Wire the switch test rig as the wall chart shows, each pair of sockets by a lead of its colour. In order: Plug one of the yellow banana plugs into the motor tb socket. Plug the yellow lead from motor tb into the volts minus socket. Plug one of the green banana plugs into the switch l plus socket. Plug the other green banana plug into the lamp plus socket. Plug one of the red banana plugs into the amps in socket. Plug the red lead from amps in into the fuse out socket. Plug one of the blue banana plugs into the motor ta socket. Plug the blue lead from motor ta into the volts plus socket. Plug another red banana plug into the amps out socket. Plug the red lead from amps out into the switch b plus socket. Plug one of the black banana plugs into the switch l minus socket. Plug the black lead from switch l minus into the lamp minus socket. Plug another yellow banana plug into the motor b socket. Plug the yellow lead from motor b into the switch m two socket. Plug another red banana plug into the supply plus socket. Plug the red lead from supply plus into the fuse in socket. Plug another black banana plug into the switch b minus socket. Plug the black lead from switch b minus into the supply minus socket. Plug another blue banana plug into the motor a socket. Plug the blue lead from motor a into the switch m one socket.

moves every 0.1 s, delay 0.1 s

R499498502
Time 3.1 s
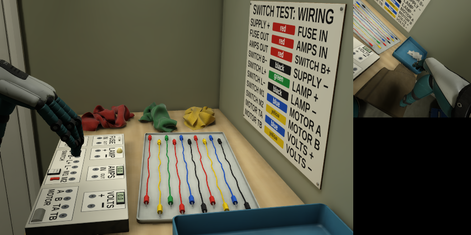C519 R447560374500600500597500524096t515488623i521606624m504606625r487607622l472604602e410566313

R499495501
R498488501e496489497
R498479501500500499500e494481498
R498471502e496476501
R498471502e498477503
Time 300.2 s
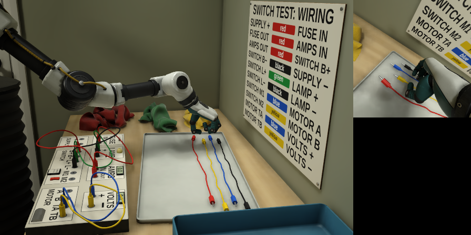C519 R524621547499600509599500511011t518528607i518565608m506544575r490540566l479539560e426571506

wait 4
R498497499
hold
hold
hold
R498505501500502500500
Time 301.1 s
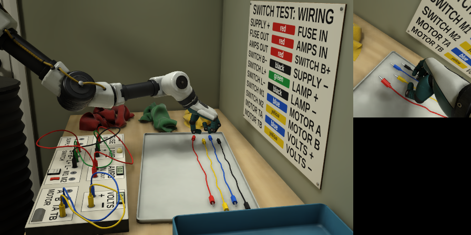C519 R524621547499600508599500511011t518528607i518565608m506544575r490540566l479539560e425572506

R498512502500504500500
R498517503501504500500
R499516502501503500500
R498514501500502500500
R498510500
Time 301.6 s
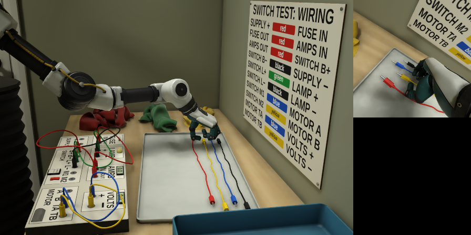C519 R524629548499600509600500506011t518528607i518565608m506544575r490540566l479539560e424573511

R498507500
R498504499
hold
hold
R499498500
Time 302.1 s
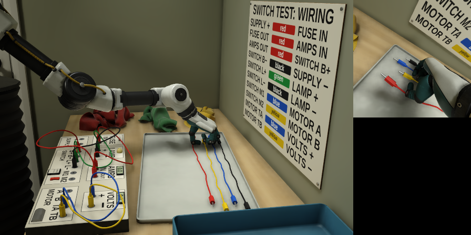C519 R524632548499600509600500506011t518528607i518565608m506544575r490540566l479539560e424573513

hold
hold
hold
Rt500505500i501495500
hold
Ri501495500
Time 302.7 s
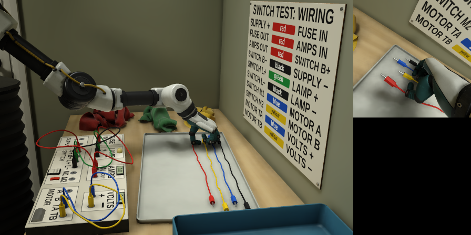C519 R524632548499600509600500506010t518529607i518564608m506544575r490540566l479539560e424573513

Rt500502500i500495500
Ri500495500
Rt499502500i500495500
Rt500503500i501495500
Rt500499499i500499499
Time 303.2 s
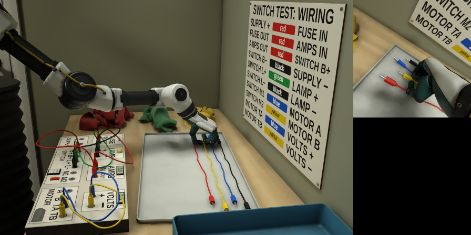C519 R524632548499600509600500506001t518534607i518557608m506544575r490540566l479539560e424573513

Rt501503497i501495497m500500498r500500499l500500499
Rt501504497m500500497r500500497l500500497
R498497499i501495498m500500497
R498494499t500503499i500497499m500500497r500500497l501500497
R498491500t500504499i501496499m500500497r500500497
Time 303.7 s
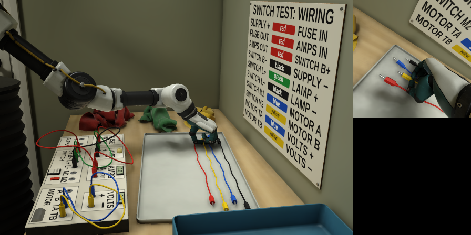C519 R524632548499600509600500506000t518536605i519553607m506544572r490540564l479539557e424573513

R499489500t500505498i501496498m500500497r500500497l501501498
R498486500t500506498i501495498m500500497r500500497l500500498
R498480500i500494497m500500497r500500497l500500498
R498478500t501506497m500500497l500500498
R499479499t501507497i501493496m500500497r500501498l500501498
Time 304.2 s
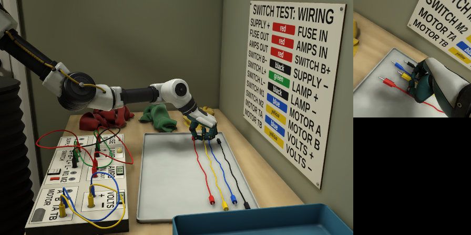C519 R524627548499600509600500506000t518537606i519553608m506544567r490540559l479539554e424573510

R499486499m500500497
Rm500501498r500501498l500501499
Rt501508496r499501499l500501499
Ri502492495m500501499
Rr499501499l500501499
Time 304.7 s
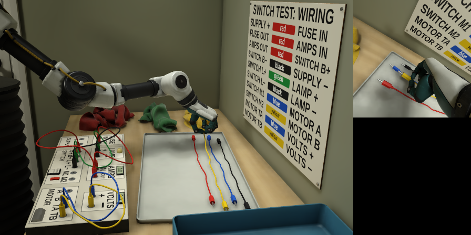C519 R524621548499600509600500506000t518537606i519552608m506544563r490541557l478541551e425572508

R498496500r500502499
R496488500498499499500t501509495
R494477499496497498500
R492463498493495496500t501510495i498492495
R490451498491493495500t502511494
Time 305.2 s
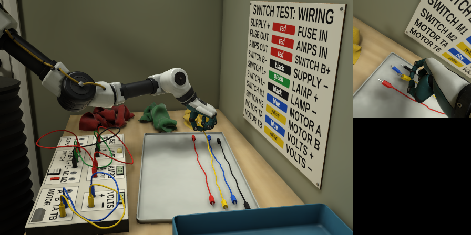C519 R523618548500600506600499508000t517537607i523552608m506545562r490543556l478542551e425572506

R488446499489493495500t502512493i498491494
R488444498488492495500t503513493i498490494
R488444499489492494500t503513493i499489493
R488445499489492494500
R488445499489493495500
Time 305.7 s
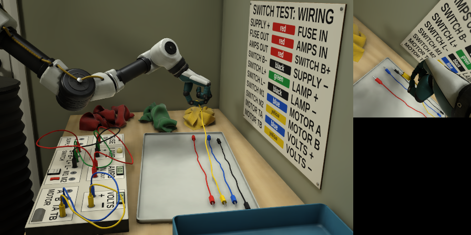C519 R518593546510599489597492521000t517538607i519552608m506545562r490543556l478542551e427568499

R489445498489493495500
R489447498489493495500
R489452499490493495500
R492463499493495497500
R494475499495497498500
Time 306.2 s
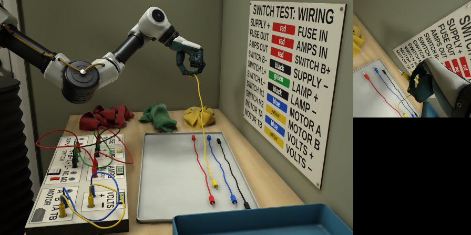C519 R514567545522594473593488535000t517538607i519552608m506545562r490543556l478542551e431563499

R497488500
R498495500
hold
hold
hold
B499501497
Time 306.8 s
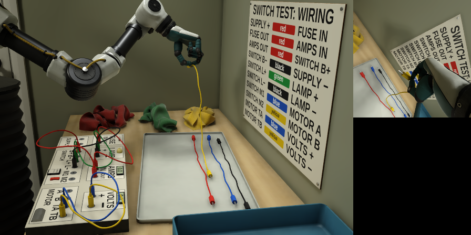C519 R513561544525592470592488538000t517538607i519552608m506545562r490543556l478542551e432562501

B496502488
B491505475
B486507462
R496496498 B481510450
B478512440
